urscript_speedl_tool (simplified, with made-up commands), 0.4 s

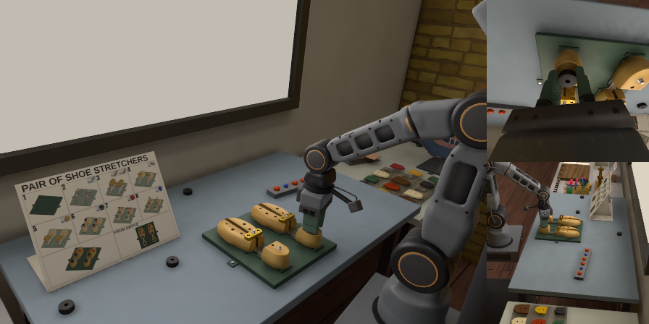R 206 522 836, 0 100 0, -51 0 -86, 28. Base. Camera 600, 2 40 92, 100 -5 0

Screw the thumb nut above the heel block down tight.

speedl(in_tool([0.000, 0.000, 0.000, 0.00, 0.00, 0.00]), a=5)
rq_move(152)
set_base([0.000, 0.000, 0.000])
